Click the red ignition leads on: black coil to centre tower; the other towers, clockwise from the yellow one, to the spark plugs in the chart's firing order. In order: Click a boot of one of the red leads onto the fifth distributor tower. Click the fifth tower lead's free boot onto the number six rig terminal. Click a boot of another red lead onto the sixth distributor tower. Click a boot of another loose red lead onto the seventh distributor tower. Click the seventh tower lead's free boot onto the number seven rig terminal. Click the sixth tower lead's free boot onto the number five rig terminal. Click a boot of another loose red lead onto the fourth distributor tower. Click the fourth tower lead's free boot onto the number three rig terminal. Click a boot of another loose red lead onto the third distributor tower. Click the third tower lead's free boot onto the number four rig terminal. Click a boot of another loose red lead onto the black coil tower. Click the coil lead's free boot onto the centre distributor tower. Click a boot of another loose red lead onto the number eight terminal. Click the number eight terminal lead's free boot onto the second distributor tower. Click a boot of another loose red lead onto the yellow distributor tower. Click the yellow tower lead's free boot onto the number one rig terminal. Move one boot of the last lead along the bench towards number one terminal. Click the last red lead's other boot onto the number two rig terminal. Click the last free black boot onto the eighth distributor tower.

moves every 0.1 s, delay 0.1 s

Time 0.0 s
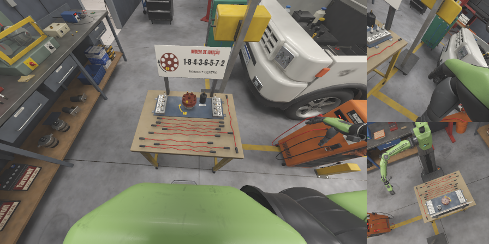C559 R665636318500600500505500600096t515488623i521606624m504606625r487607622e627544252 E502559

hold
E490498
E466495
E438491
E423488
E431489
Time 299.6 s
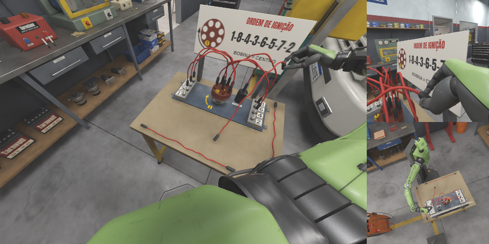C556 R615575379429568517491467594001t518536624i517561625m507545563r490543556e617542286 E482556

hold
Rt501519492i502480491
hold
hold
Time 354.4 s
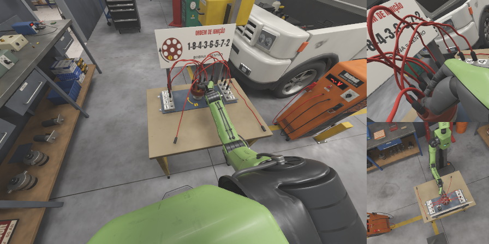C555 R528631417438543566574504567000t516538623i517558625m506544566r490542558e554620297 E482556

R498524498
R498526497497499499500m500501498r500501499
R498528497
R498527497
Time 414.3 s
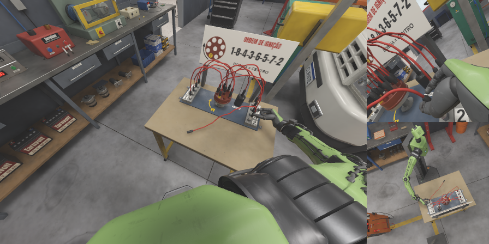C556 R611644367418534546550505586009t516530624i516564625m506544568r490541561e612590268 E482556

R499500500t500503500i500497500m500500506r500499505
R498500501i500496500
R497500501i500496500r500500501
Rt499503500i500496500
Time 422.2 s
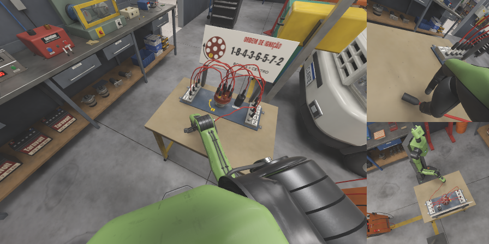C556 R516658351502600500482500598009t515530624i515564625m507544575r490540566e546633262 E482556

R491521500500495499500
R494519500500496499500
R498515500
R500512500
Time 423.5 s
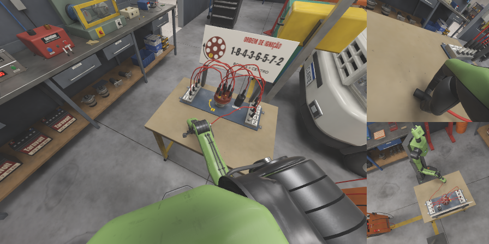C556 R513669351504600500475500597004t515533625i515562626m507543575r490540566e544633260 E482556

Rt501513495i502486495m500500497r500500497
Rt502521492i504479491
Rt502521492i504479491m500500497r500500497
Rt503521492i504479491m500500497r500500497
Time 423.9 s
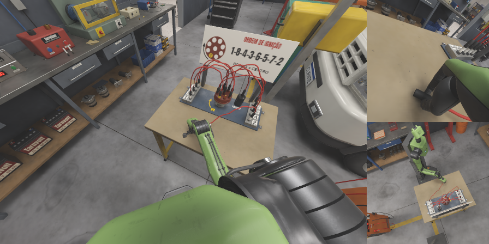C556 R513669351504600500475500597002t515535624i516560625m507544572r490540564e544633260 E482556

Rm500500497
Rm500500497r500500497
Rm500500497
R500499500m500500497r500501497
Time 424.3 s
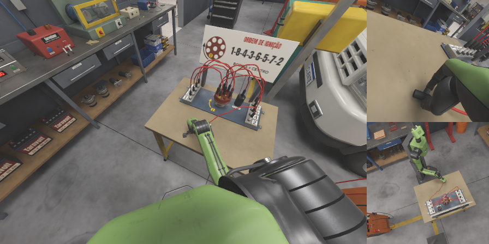C556 R513669351504600500475500597001t515536624i518560625m507544568r490541560e544633260 E482556

R500491500502500501500
R501479500505499501500m500500497r500501498
R507475505510497498500
R516477512513494494500t504520492i501478491m500501498r500501498
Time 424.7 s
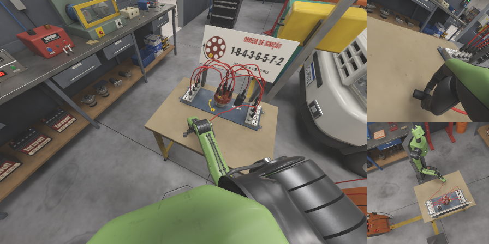C556 R514663351503600506475495597001t515536624i518560625m507544565r490542557e545633259 E482556

R525483519515492490500
R530489525516491487500
R534493528517489485500
R537492529517488483500
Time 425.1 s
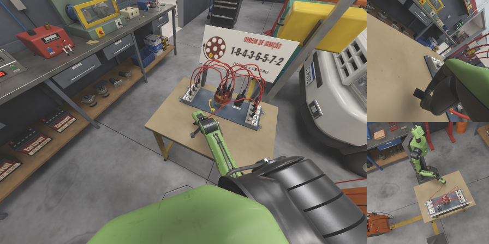C556 R523657359514596525464482591001t516536624i516560625m507545563r490543556e554632260 E482556

R538489528517488481500
R538486528518487481500
R537483527518487481500
R536480526518487480500
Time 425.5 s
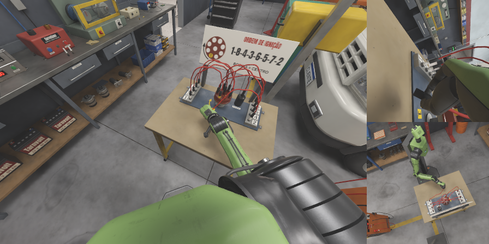C556 R541652373532577555439473575001t516536624i516560625m507545563r490543556e569627263 E482556

R533477524517487480500
R531476522517487480500
R528474520517487480500
R525473519516487481500
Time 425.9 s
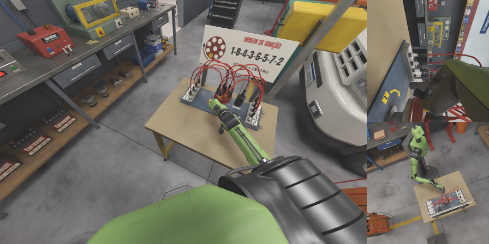C556 R555641383538551577419477554001t516536624i516560625m507545563r490543556e584619266 E482556

R522473517516488482500
R521473515515488482500
R520477515514490484500
R518483515512493488500
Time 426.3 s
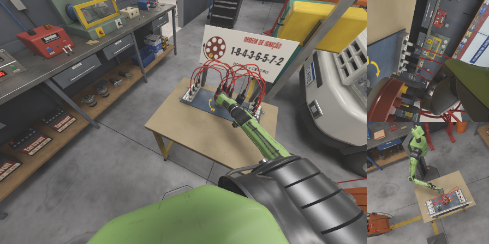C556 R564629391532522592407491535001t516536624i516560625m507545563r490543556e595610270 E482556

R512495513507498494500
R504507510502503501500
R499510507500504504500
hold
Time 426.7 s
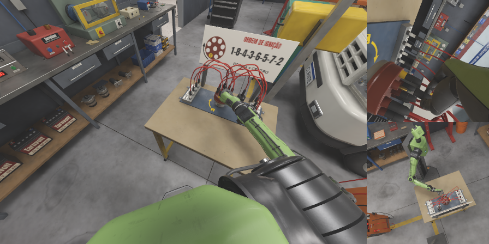C556 R568627396532513594406494533001t516536624i516560625m507545563r490543556e596608273 E482556

hold
hold
hold
hold
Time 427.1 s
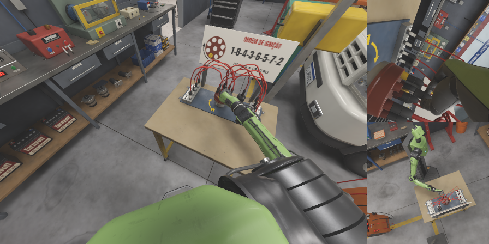C556 R568628396532513594406493534001t516536624i516560625m507545563r490543556e594610274 E482556

R501500500
R502500500500500500500t502519493i504477490r500501500
hold
hold
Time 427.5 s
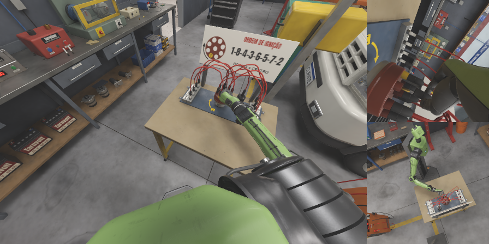C556 R569628396532513594406493534001t516536624i516560625m507545563r490543556e594610274 E482556

hold
R501502499
R503504499500500499500
R503504500
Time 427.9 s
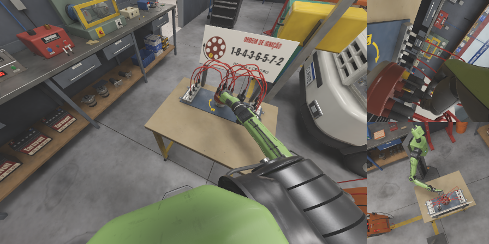C556 R569629396532514594406493534002t516536624i516560625m507545563r490543556e594610273 E482556

R501503500
R500503500
R499504500
R499504500499501500500
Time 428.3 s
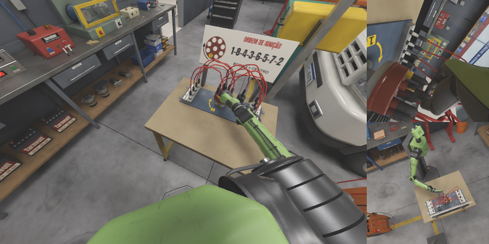C556 R570630396533513594406493534002t516536624i516560625m507545563r490543556e594610273 E482556

R499503500499501499500
R500502500
hold
hold
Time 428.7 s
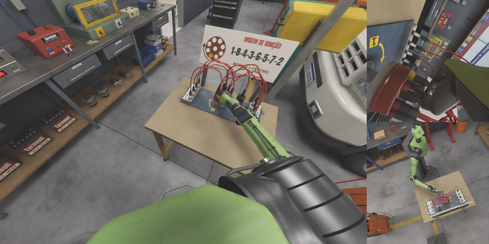C556 R570632396534513593406494535002t516536624i516560625m507545563r490543556e593611273 E482556

hold
R499503500499501498500t502524490i505473487
R499506500499503495500t502526489i505472486
R499508500498503494500i505471486
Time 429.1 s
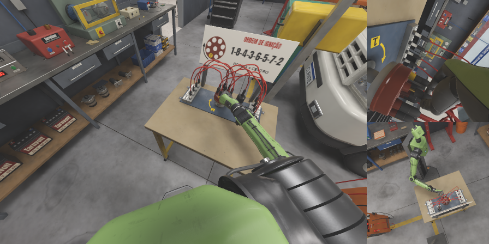C556 R570632396535513593407496536001t515536624i516560625m507545563r490543556e592611273 E482556

R501510499498502495500
R503511499t504526489i505471486
R505511500
hold
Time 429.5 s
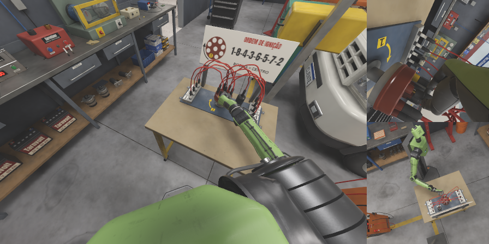C555 R570634396538511592407501538001t513536623i516560625m507545563r490543556e591613274 E482556

R504506499498501499500
hold
hold
hold
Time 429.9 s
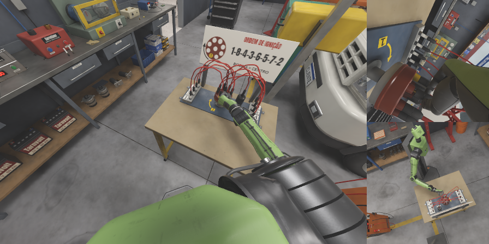C555 R570634396538512592408502538001t514537623i516560625m507545563r490543556e591613274 E482556

hold
Rt506524490i506472487
R501503500t503512496i503486495
R499500500t499500500i500501500
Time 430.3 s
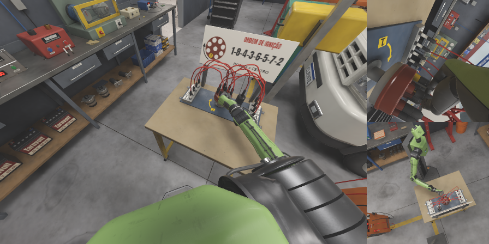C555 R570634396538512592408502538001t514537623i515560625m507545563r490543556e591613274 E482556

R499499501t500499500i500502500
R500498501t499497500i499502500
R499492500t500497500i500502500
R499488500
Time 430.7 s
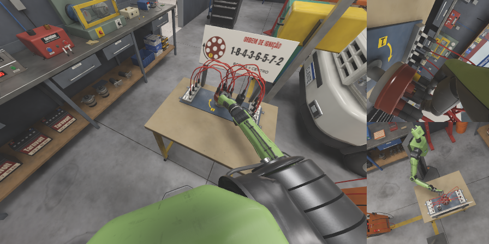C556 R569634396539513591408502539005t513534624i515564626m507545563r490543556e590613273 E482556

R500491500t501498500m500500502r500499502
Rt501498500m500499505r500499505
Rt501498500m500499504r500499505
Ri500499500m500499507r500499505
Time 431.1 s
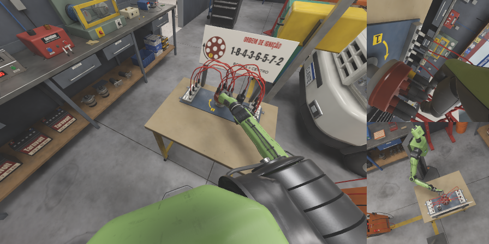C556 R569631396539513591408502539008t514531624i515565626m507544567r490542559e592612274 E482556

Rr500499505
Rt501499501m499500505r500499504
Rt500503501i500494500m499501503r500499503
R499500500t500504500
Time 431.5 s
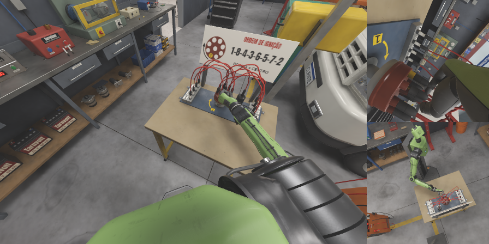C556 R569631396539513591408502539009t515530624i516564626m506543572r490541564e592612274 E482556

Rt500506500i500493500m500500501
R499499500t500505500i500498500
Rt500505500i500499499
Rt501508497i502488496
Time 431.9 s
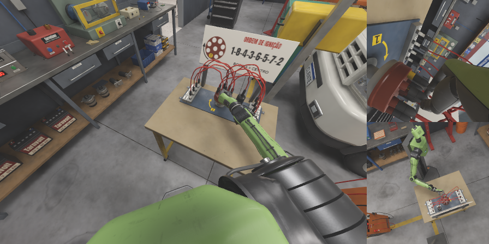C556 R569630396539513591408502539002t515535625i515559626m506543574r490540566e592612274 E482556

Rt502519492i504477491m500500497r500500497
Rt503526488i506470486
R500502500500500500500t503527488i505471486m500500497r500500497
R502505500t504531485i506467482m500500497r500500497
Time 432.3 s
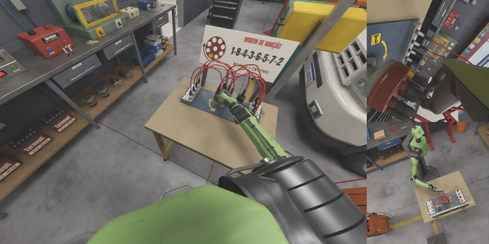C556 R569630396539512591408502539000t515537624i517556626m506544572r490541563e592612274 E482556

R503507499t505533483i507465480m500500497
R505510499t506537479i509461476m500500497r500500497
R507513499499500500500t507541476i510457472m500500497r500501497
R509515498t508542474i511455469m500500497
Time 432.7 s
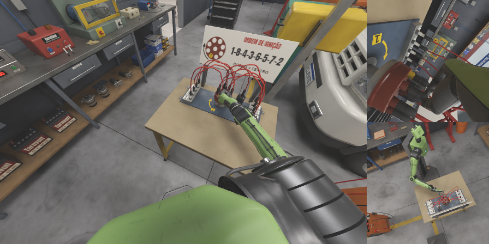C555 R570631397538511592407502538000t514538623i516557626m506544568r490541560e592612274 E482556

R511517497498500500500m500500497r500501497
R513519497i511452468m500500497r500501498
R514520497497500499500
R514522496t509534478i512448467m500501498r500501499
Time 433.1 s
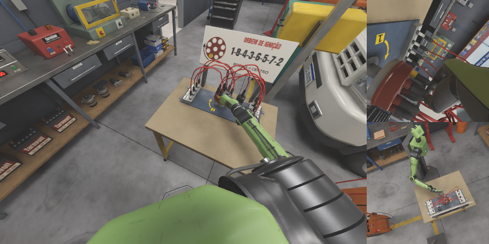C555 R572632397536510593407501536000t512546620i515565627m506544564r490542556e593611275 E482556

R511520496
R511519497
hold
R510519497
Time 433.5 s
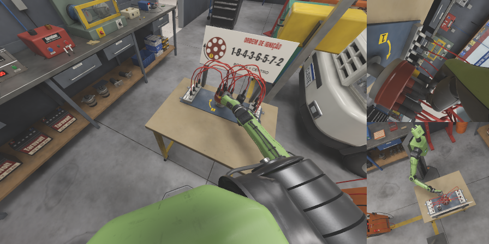C555 R573633397535509593406500535000t511550619i514568627m506545563r490543556e594611275 E482556

hold
R508516497t509524484i512446471r500500501
R504512498t506506496i507464486m500499505r500499504
R501508499496503499500t504484504i502489497m500499509r500498508
R500505499t503477505i501500498m500499506r500500507
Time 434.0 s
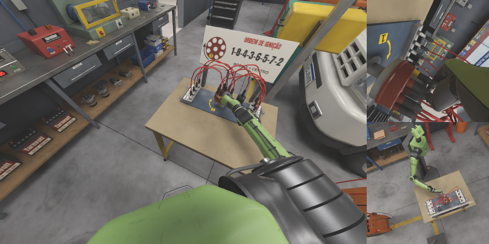C555 R573633396535510593406500535000t512549619i514568627m506544564r490543557e594611274 E482556

R499503499t504477504m500500503r500499505
R499500499t501486502i501501498m500500502r500499503
R496496493499498500500t500496501
R493495484499494500500i500498499m500500502
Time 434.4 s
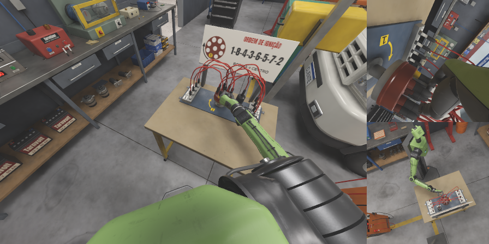C556 R571633396537513592407502537017t516525624i515570625m506543571r490541565e592611273 E482556

R489498480497495504500t500502500i500497500m500500502
R485504483493500509500m500500502
R482509488491505513500
R482511492490508515500
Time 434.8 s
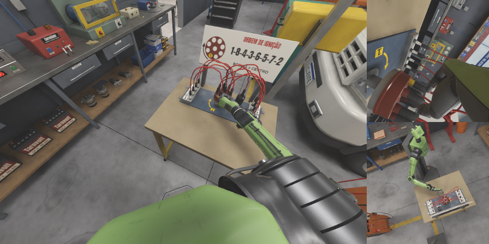C556 R567633389532519593406498533015t515525625i515568625m506543573r490540566e596609269 E482556

R485508486489508512500t500498500i500502501
R490504473487507506500
R496499459487502497500t500492500i500508500
R499493450489495488500
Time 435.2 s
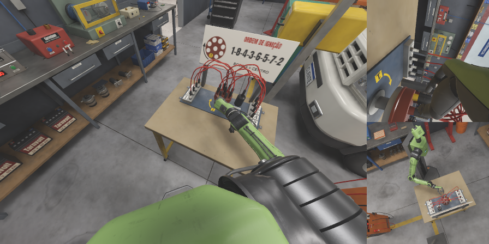C556 R561637382537539584411490545017t515524625i515570626m506543574r490540566e595611265 E482556

R497491447490488482500t500494500
R491492446491483479500t500492500i500508500
R486494447491481480500
R482496449491482483500
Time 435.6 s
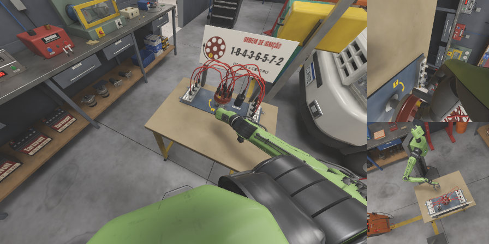C556 R559635364537543582407512535027t515517625i515576625m506543574r490540566e611593261 E482556

R483498456492484487500
R486499465493487491500
R491500478495492494500
R496500490
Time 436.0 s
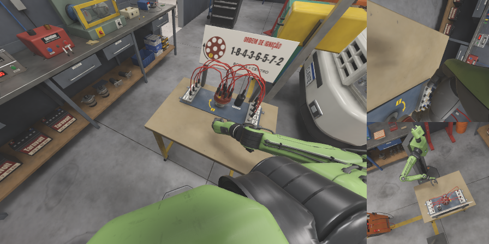C556 R551633343525547585407537507036t515512625i515582625m506543574r490540566e619575265 E482556

R499500498499499499500
hold
hold
hold
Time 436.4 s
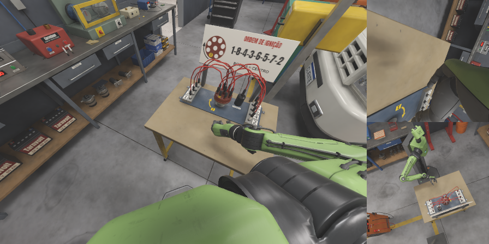C556 R550633340524548584408539504036t515512625i515582625m506543574r490540566e620571268 E482556

hold
hold
hold
hold
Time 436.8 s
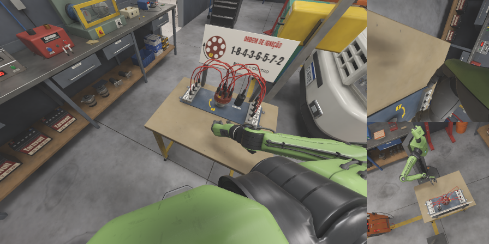C556 R550633340524548584408539504036t515512625i515582625m506543574r490540566e620571268 E482556

hold
hold
hold
hold
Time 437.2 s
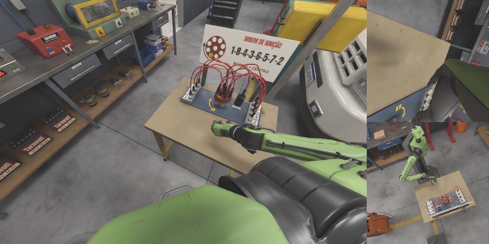C556 R550633340524548584408539504036t515512625i515582625m506543574r490540566e620571268 E482556

done
